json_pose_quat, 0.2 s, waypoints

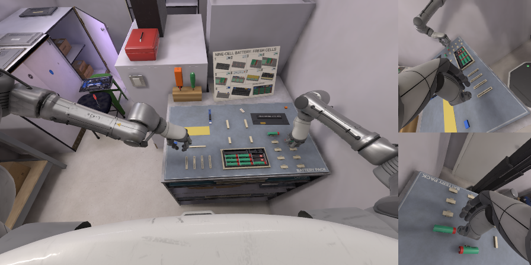R 500 -494 80, 25 -8 -97, -91 33 -26, 21, tips 15 32 134, 26 69 135, 7 69 135, -11 44 71. L 445 67 147, 0 0 -100, 1 100 0, 12, tips 16 -36 134, 25 -65 135, 6 -65 135, -11 -44 71. Base. Camera 126 -4 751, 55 -2 -84, -4 -100 0
{"right": {"position": [0.500, -0.494, 0.080], "rotation": [0.078, -0.570, 0.811, -0.104], "gripper": 0.021, "thumb": [0.015, 0.032, 0.134], "index": [0.026, 0.069, 0.135], "middle": [0.007, 0.069, 0.135], "ring": [-0.011, 0.044, 0.071]}, "left": {"position": [0.445, 0.067, 0.147], "rotation": [0.001, -0.007, -1.000, 0.000], "gripper": 0.012, "thumb": [0.016, -0.036, 0.134], "index": [0.025, -0.065, 0.135], "middle": [0.006, -0.065, 0.135], "ring": [-0.011, -0.044, 0.071]}, "base": [0.000, 0.000, 0.000]}

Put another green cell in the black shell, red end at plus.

{"right": {"position": [0.510, -0.513, 0.073], "rotation": [0.086, -0.675, 0.727, -0.093]}, "left": {"position": [0.444, 0.067, 0.147], "rotation": [0.001, -0.008, -1.000, 0.000], "thumb": [0.016, -0.037, 0.133], "index": [0.025, -0.064, 0.135], "ring": [-0.011, -0.044, 0.070]}}
